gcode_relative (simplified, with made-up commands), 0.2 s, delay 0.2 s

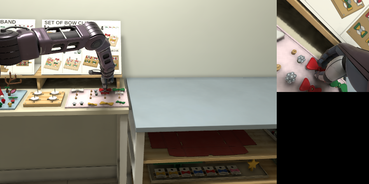R 636 -234 26, 8 4 -100, 91 41 9, 19, tips 13 24 105, 20 55 106, 5 55 105, -8 33 56, -18 33 50. Base. Camera -618 -817 578, 88 28 -38, 31 -95 3

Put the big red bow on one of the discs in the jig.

G91 G1 X0.0 Y0.0 Z0.0 A0.0 B0.0 C0.0 S11.4
M100 (thumb) -0.1 6.0 0.0
M100 (index) 0.0 -6.0 0.0
M100 (middle) 0.0 -5.0 0.2
